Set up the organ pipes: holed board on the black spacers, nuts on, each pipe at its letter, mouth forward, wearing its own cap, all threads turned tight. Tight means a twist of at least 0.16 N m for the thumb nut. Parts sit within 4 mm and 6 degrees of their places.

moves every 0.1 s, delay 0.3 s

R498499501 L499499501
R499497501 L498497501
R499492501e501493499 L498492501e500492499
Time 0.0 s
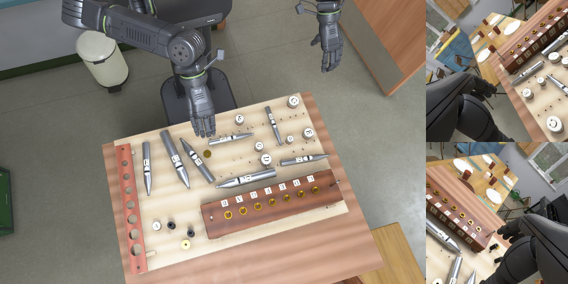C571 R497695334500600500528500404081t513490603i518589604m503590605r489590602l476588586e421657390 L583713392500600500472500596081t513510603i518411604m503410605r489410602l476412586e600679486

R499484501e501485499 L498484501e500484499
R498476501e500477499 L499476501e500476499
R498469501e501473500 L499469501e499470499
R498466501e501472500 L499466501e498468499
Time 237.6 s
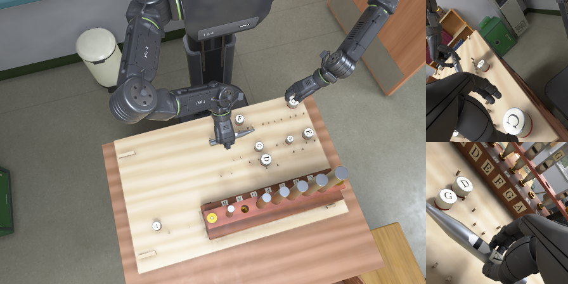C571 R512763342488599501535505407017t512523604i520553606m505553605r492535548l482534544e453674336 L578764385500600500596500527056t513495604i520427606m505427605r492466555l482467549e636688445

R504477481483485508500
R504477480483485508500e510479505
R504478480482485508500e511479505
R504478480482484507500
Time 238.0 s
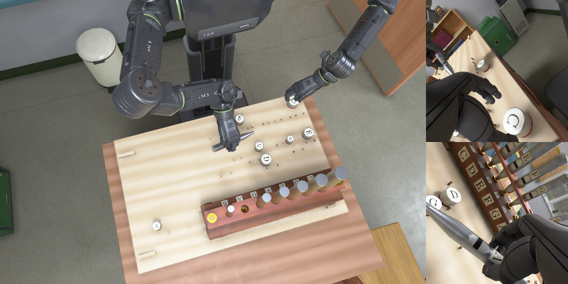C571 R513754334481596477552490415017t512523604i520552606m505553605r492535548l482534544e457667336 L578764385500600500596500527056t513495604i520427606m505427605r492466555l482467549e636688445

R504478480482484507500
R503479479482485508500
R503479478482485508500
R503480478482485508500e496491503
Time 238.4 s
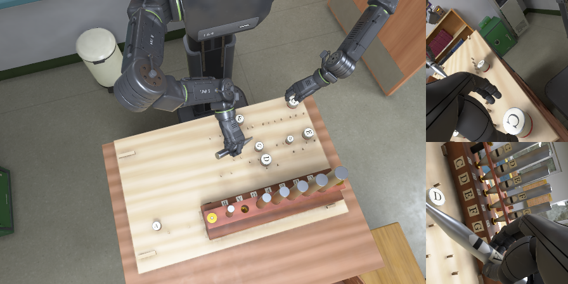C571 R515746327479587455568480429017t512523604i520552606m505553605r492535548l482534544e460660338 L578764385500600500596500527056t513495604i520427606m505427605r492466555l482467549e636688445

R504480479483484508500e485499500
R503480479483485508500e476507498
R502480478483485507500e471511498
R502481477482485507500e469513498
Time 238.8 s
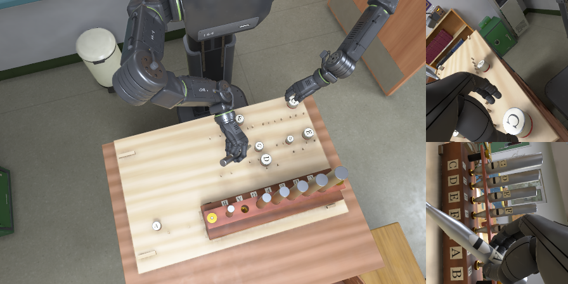C571 R517739318482573435581473448017t512523604i520552606m505553605r492535548l482534544e460655340 L578764385500600500596500527056t513495604i520427606m505427605r492466555l482467549e636688445

R502482476482484507500e468514499
R503482476482484507500e468516500
R503482476482484507500e468516501
R503482476482484508500e469518503
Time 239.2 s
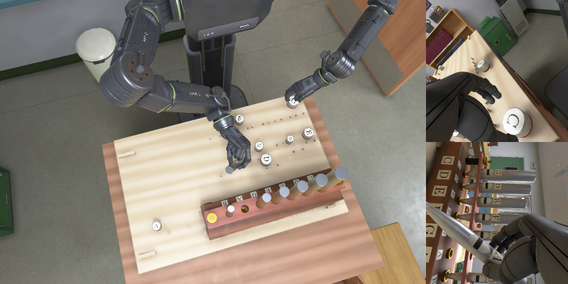C571 R519732310489557419591473469017t512523604i520552606m505553605r492535548l482534544e452658339 L578764385500600500596500527056t513495604i520427606m505427605r492466555l482467549e636688445

R502483475482484508500e469518504
R502484474482485508500e471521504
R502484473482485507500e474522504
R503485473482484507500e477524504
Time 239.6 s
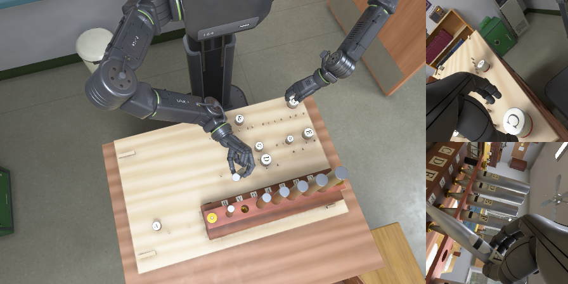C571 R521726303500541409596476489017t512523604i520552606m505553605r492535548l482534544e441663339 L578764385500600500596500527056t513495604i520427606m505427605r492466555l482467549e636687445

R504486472483484507500e480526504
R504488472483484507500e485526503
R503492474485486507500e490525502
R502498479488489506500e496521500
